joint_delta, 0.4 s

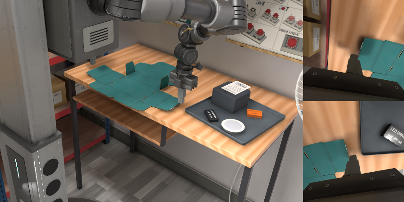R joints 77 26 -117 95 -58 -14 -22, 469 -210 845, 0 0 -100, 0 -100 0, 0. L joints 79 41 -119 95 -54 -11 -37, 468 328 846, 0 0 -100, 0 -100 0, 0. Torso joints 860. Base. Camera -614 -887 1584, 68 52 -51, 63 -77 5

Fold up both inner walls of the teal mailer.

R460507501460556501447500 L458499504457554512455500 B500500500
